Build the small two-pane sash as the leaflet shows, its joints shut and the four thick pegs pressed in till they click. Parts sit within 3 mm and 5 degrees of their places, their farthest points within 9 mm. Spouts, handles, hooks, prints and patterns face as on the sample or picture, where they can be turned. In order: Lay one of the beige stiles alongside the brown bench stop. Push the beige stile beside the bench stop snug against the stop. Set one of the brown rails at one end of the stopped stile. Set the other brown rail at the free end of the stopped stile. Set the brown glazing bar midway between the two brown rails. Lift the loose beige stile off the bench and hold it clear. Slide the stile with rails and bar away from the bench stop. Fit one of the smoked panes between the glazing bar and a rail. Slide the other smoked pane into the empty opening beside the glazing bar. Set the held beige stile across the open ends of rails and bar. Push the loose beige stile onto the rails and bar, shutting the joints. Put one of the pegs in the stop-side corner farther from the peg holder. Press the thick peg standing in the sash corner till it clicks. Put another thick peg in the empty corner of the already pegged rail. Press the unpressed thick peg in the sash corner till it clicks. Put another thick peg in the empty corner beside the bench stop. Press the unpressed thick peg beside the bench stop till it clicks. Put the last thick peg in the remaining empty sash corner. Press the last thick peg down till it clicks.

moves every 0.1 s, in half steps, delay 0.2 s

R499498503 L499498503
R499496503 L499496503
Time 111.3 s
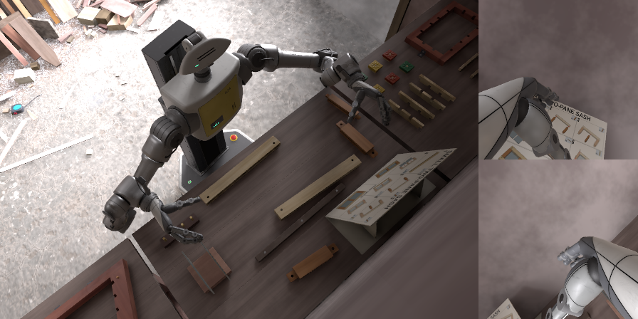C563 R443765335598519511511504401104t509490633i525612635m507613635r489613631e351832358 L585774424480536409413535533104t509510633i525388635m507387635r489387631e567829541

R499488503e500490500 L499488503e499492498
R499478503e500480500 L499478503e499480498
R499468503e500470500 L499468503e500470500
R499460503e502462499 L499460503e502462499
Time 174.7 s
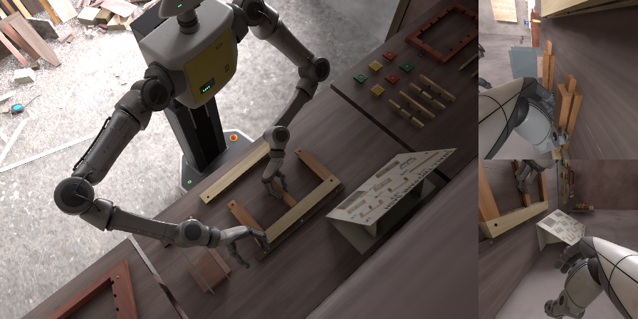C563 R485790311555562443572500569059t512513634i525588635m507588635r489589631e362728340 L510843384548564440577503564024t515470633i526431636m507430635r489436631e548799505

Lt503469488
Lt503469488
L515500489t503469488
L517500488t503469489
L516498486t503469489
L518498485t503469489
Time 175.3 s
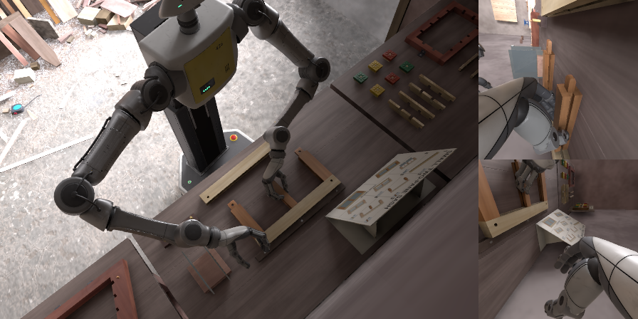C563 R485790311555562443572500569059t512513634i525588635m507588635r489589631e362728340 L511843384548564440577503564024t515470633i526430636m507430635r489436631e548799504

Lt503469489
L518500485499498498500t503469489
Lt503469489
Lt503469489
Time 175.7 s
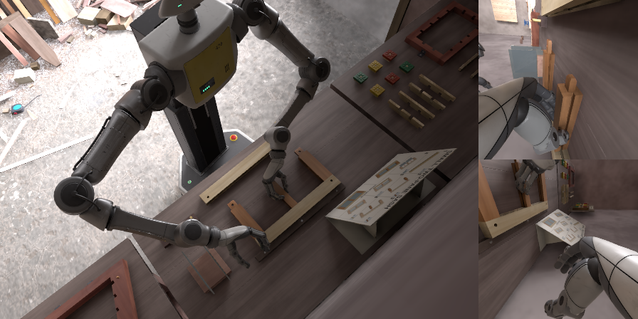C563 R485790311555562443572500569059t512513634i525588635m507588635r489589631e363728340 L511843384547564440577503564024t515470633i526431636m507430635r489436631e549799504

L516498486t503469488
L514498492499502498500t503469488
L511500495t503469489
L506500499497502499500t503469489
L503500503498502501500t503469489
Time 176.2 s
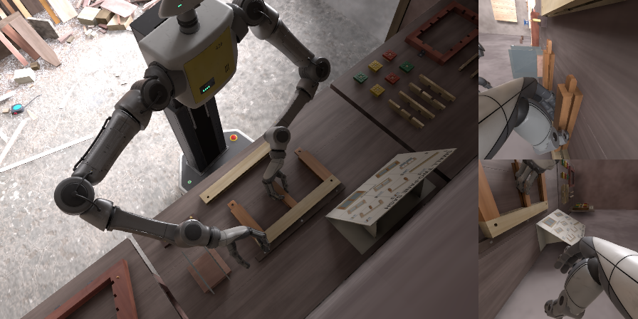C563 R485790311555562443572500569059t512513634i525588635m507588635r489589631e363728339 L511843384547564440577503564024t515470633i526430636m507430635r489436631e549798504

Lt503469489
L504498500500502500500t503469489
Lt503469489
Lt503469489
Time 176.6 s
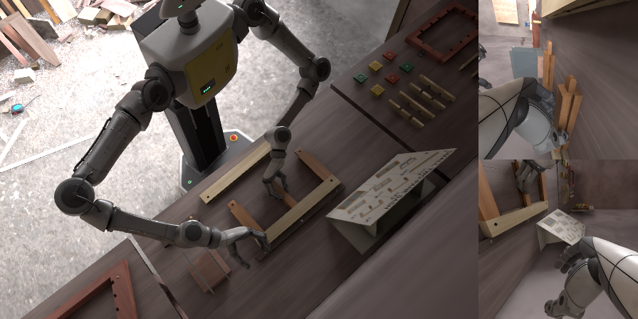C563 R486790311554562443572500569059t512513634i525588635m507588635r489589631e362728339 L511843384546564439578504563024t515470633i525430636m507430636r489436631e549799505

Lt502476492i498515495m500509497
Lt501492498i499505499m500503499
Lt500501500i500499500m500499500
Lr500499500
Li500499500m500499500r500498500
Lt500501500
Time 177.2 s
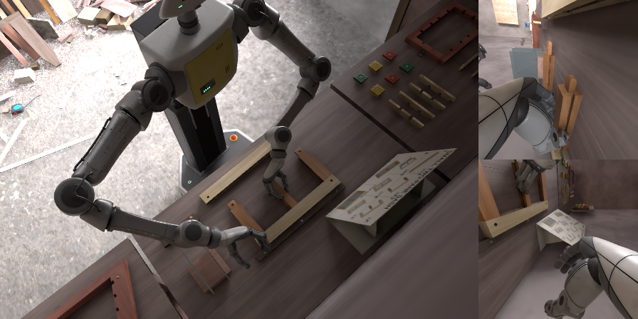C563 R485790311555562443572500569059t512513634i525588635m507588635r489589631e362728340 L511843384546564438578504562027t515472633i525429636m507428636r489436631e549798505

Lt500502500i500497500m500497500r500496500
Lt499506500i500492499m500493499r500491500
Lt499507500i499492499m500493499r500490500
Lt499504501i499495500r500489500
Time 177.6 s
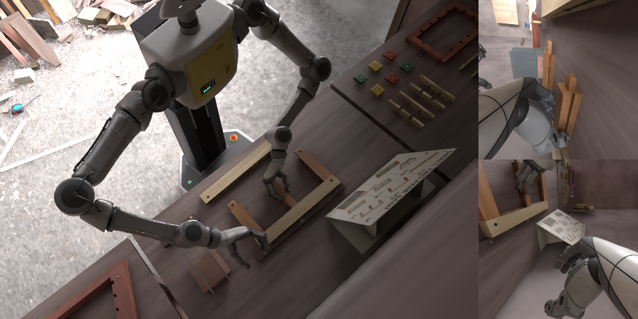C563 R486790311554562443572500569059t512513634i525588635m507588635r489589631e362728340 L511843384546564438578504562031t515473633i525426636m507426636r489433631e549798505

hold
hold
hold
L499486503
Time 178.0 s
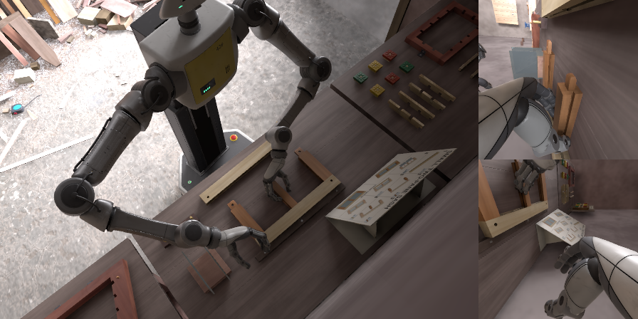C563 R485790311554562443572500569059t512513634i525588635m507588635r489589631e362728340 L511843384546564438578504562042t514479634i525420636m507420635r489421631e549798505

L499470503
L499450503
L496438506500504500500t500501500i500499500r500498500
L487440510500514500500t500502500i500498500m500498501r500497500
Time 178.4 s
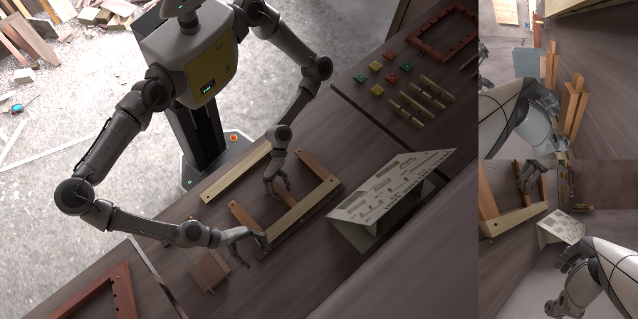C563 R485790311554562443572500569059t512513634i525588635m507588635r489589631e362728340 L511839384546564438578504562042t514478634i525420636m507420635r489420631e551797505

L478454519500522500500t500501500i500499500m500499501r500499500
L470472522499530498500t499504500i500497500m500496500r500496500
L468486526499536498500t500501500i500499500m499499500r500499500
L466492526500540500500t499504500i500497500m499496500r500496500
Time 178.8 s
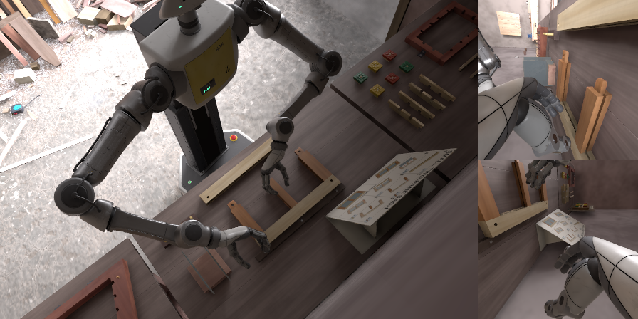C563 R486790311555562443572500569059t512513634i525588635m507588635r489589631e362728340 L508829386539564434584503553045t514480634i525418636m507419636r489418631e558788503

L464494527500540500500t500501500i500499500m500499500r500499500
L465496525500538500500t499504500i500496500m500496500r500496500
L463496525500538500500t499505500i500494500m500495500r500495500
L465496525502540499500
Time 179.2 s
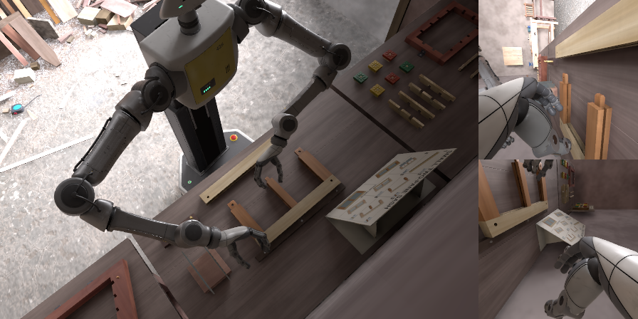C563 R486790311554562443572500569059t512513634i525588635m507588635r489589631e362728340 L500827391521563425596503529051t513483634i525416636m506415636r489415631e565778502

L465496525502540499500
L465496525502540499500
L465496525500540500500
L464496523500540500500
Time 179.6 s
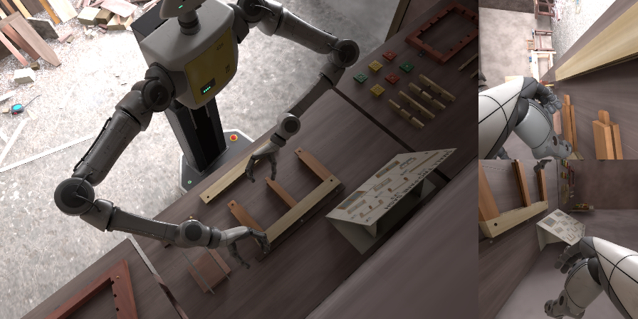C563 R486790311554562443572500569059t512513634i525588635m507588635r489589631e362728340 L492826395500563422600502502061t512487634i525410636m506411636r489410631e570767496

L464496523502538499500
L464496523502538499500
L464496523502540499500
L464496523502540499500
